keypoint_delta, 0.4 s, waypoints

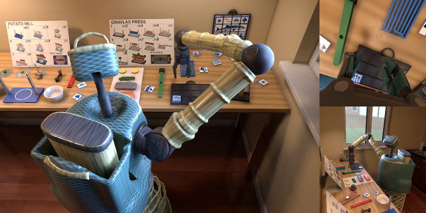R 93 900 1164, 0 100 -1, 100 0 3, 62. Base. Camera 997, -3 71 70, 100 4 0

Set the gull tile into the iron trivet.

R542511658501500492500499509 B500500500
